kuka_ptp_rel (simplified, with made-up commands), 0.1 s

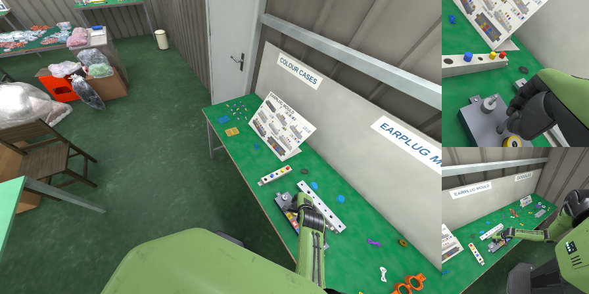R joints -11 10 102 -52 17, 434 -227 83, 6 1 -100, 98 -19 6, 3, tips 14 38 123, 23 56 125, 6 56 125, -11 43 55. Torso joints 887. Base. Camera 116 28 832, 54 23 -81, 39 -92 0

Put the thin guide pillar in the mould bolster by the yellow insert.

PTP_REL {A1 -0.03, A2 0.00, A3 0.05, A4 -0.01, A5 0.00}
GRIP(0.0)
SET_thumb({thumb_x 0.2, thumb_y 2.7, thumb_z -1.0})
SET_index({index_x -0.1, index_y -1.2, index_z -0.7})
SET_middle({middle_x 0.0, middle_y -1.1, middle_z -0.2})
